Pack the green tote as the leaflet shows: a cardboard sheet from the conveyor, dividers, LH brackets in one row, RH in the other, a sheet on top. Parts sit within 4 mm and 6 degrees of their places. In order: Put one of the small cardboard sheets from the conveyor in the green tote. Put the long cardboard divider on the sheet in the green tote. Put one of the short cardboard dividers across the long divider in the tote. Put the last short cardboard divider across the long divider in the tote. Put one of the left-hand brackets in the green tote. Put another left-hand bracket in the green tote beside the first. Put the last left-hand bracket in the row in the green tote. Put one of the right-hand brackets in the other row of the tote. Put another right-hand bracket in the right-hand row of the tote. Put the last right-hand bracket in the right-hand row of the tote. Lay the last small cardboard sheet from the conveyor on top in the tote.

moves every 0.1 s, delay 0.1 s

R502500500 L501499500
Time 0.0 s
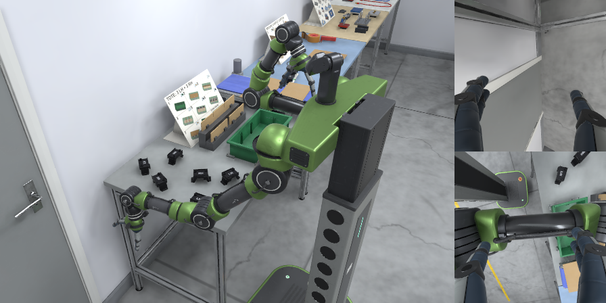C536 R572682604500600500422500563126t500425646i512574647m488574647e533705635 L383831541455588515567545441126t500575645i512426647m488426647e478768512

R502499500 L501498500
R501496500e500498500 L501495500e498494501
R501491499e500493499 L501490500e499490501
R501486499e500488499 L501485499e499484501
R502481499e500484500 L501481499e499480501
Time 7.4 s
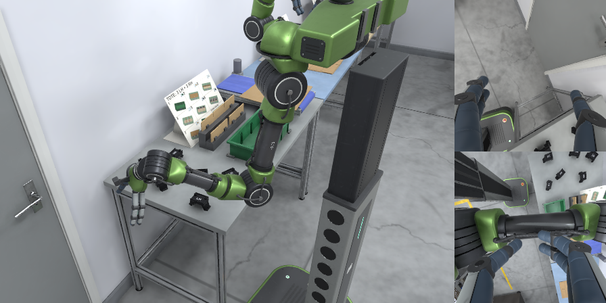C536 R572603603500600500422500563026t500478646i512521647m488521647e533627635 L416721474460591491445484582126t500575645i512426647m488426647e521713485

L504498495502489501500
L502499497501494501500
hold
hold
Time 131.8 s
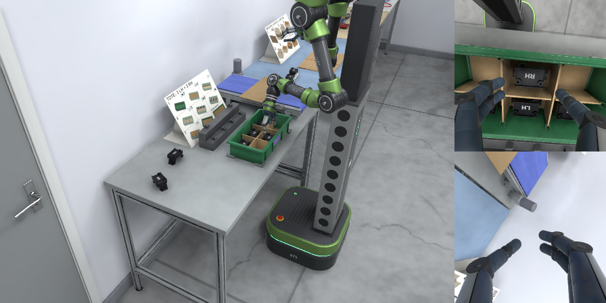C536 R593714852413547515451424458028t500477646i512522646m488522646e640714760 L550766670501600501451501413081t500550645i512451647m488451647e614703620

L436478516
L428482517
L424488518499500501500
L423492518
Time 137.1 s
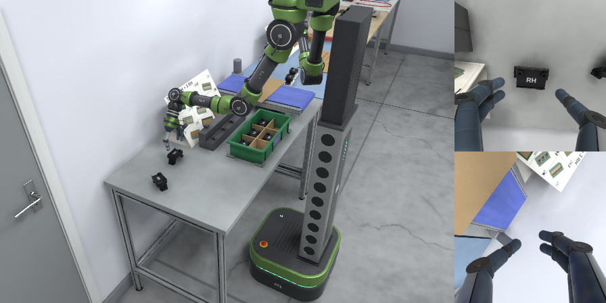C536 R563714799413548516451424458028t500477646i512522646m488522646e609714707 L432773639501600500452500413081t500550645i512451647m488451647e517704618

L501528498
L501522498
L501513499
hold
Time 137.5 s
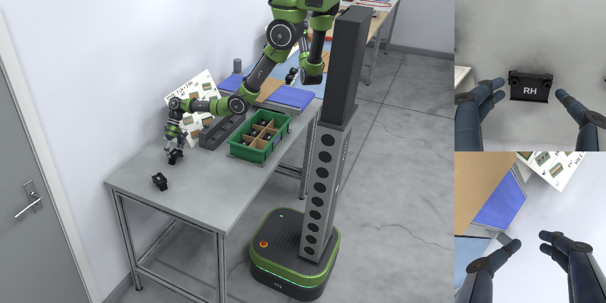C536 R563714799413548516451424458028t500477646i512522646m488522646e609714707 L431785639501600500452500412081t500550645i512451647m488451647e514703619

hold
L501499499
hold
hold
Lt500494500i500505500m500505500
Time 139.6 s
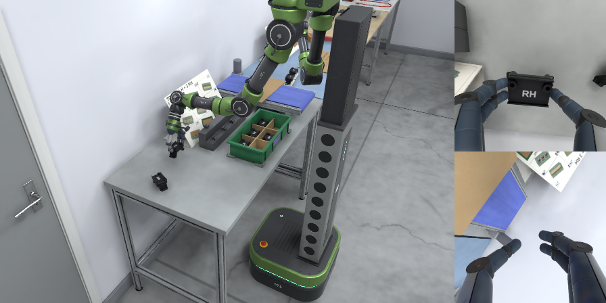C536 R563714799413548516451424458028t500477646i512522646m488522646e609714707 L435773639500600500457500410065t500540645i512458647m488458647e520706617

L548457501506482505500
L550465501510481507500
L551473501515480510500
L551480500519477513500
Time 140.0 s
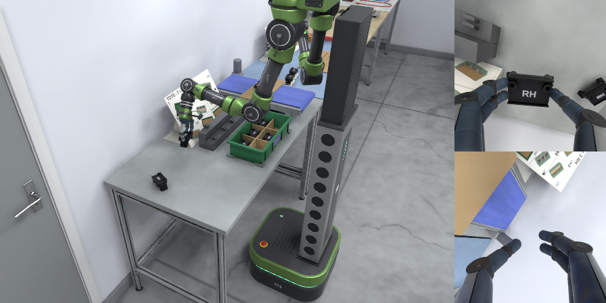C536 R563714799413548516451424458028t500477646i512522646m488522646e609714707 L449758639493600505476504403065t500540645i512458647m488458647e533711612

L551485499523473514500
L550489499526468512500
L546493499527463509500
L542496500526460505500
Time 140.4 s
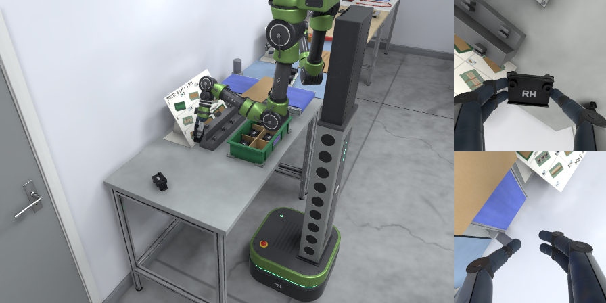C536 R563714799413547516451424458028t500477646i512522646m488522646e609714707 L466752640473593525504527404065t500540645i512458647m488458647e553714601

L538498500525458501500
L536498501524456498500
L534499501523456495500
L534499500521455492500
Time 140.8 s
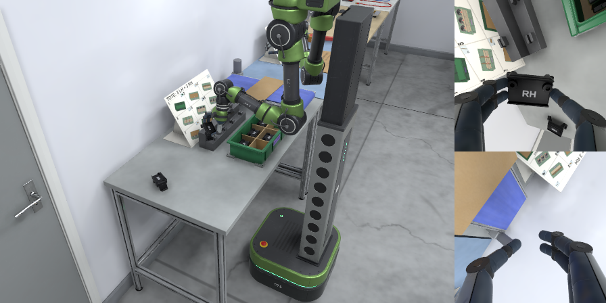C536 R563714799413548516451424458028t500477646i512522646m488522646e609714707 L479751641455583534544553428065t500540645i512458647m488458647e569713591

L533500500518455489500
L533499501516455486500
L533500502514455484500
L534500502512456481500
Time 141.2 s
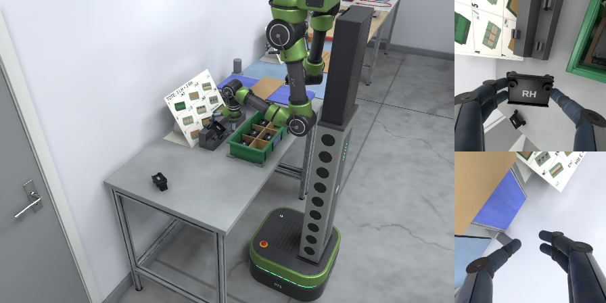C536 R563714799413548516451424458028t500477646i512522646m488522646e609714707 L491750641448582524580557480065t500540645i512458647m488458647e578710585

L535501502509456479500
L537501502507458477500
L541502502504459475500
L544503502501463474500
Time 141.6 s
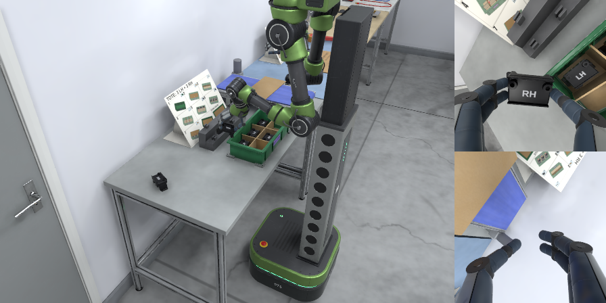C536 R563714799413548516451424458028t500477646i512522646m488522646e609714707 L502751642458590510589538524065t500540645i512458647m488458647e579710583

L546505502498468475500
L546507502497473479500
L546508502497478483500
L544508501498480487500
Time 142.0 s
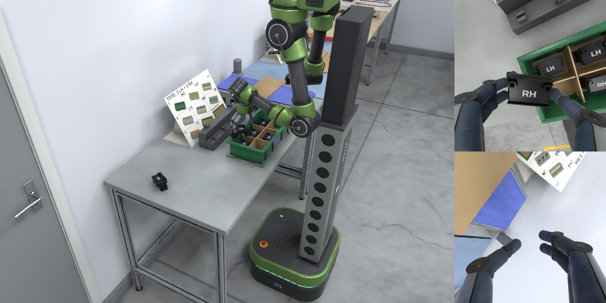C536 R563714799413548516451424458028t500477646i512522646m488522646e609714707 L519753643486599496578513561065t500540645i512458647m488458647e580709579

L540508501499482491500
L535508500500483494500
L529507500500484498500
L523505500501485501500
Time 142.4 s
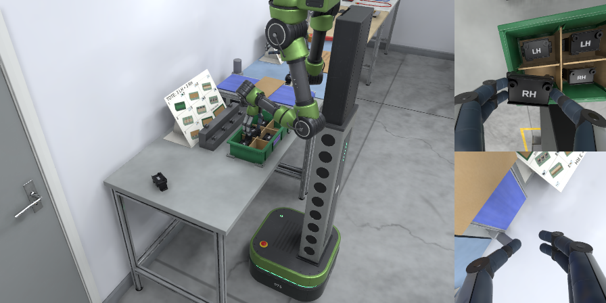C536 R563714799413548516451424458028t500477646i512522646m488522646e609714707 L532756643497600493566507575065t500540645i512458647m488458647e582706572

L517503500502485503500
L511502500502488503500
hold
L502500499501497501500
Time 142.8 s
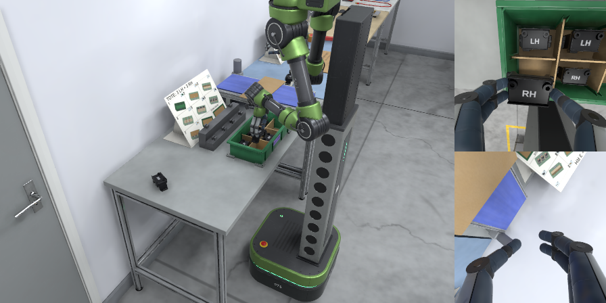C536 R563714799413547516451424458028t500477646i512522646m488522646e609714707 L538757643497600493551508586065t500540645i512458647m488458647e582702562

hold
hold
hold
L501509500
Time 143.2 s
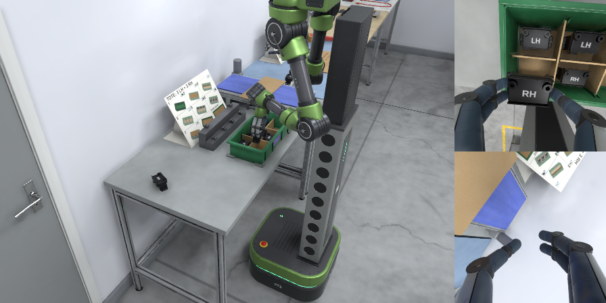C536 R563714799413548516451424458028t500477646i512522646m488522646e609714707 L539757643496600494549507587065t500540645i512458647m488458647e583702561

L501519500
L501532500
L501539500501500501500
L501541500
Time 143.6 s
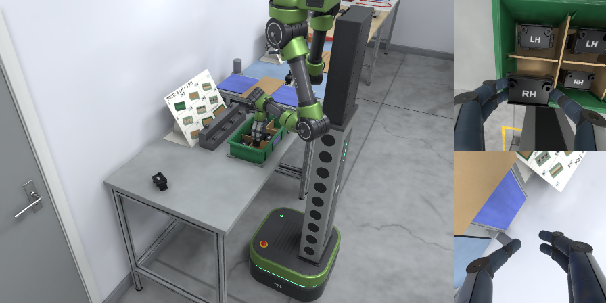C536 R563714799413548516451424458028t500477646i512522646m488522646e609714707 L539766643496600494549507587065t500540645i512458647m488458647e582702562

L501538499
L501531499
L500523499
L500517499
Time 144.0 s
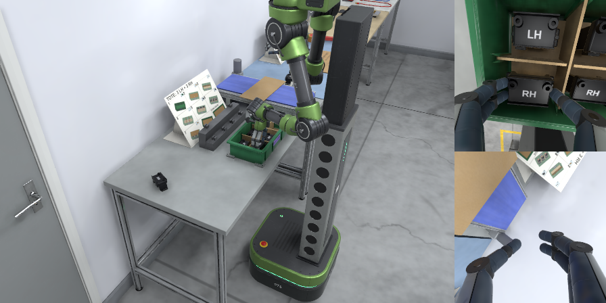C536 R563714799413548516451424458028t500477646i512522646m488522646e609714707 L539777643496600494549507587065t500540645i512458647m488458647e581702562

L500513499
L501509499
hold
hold
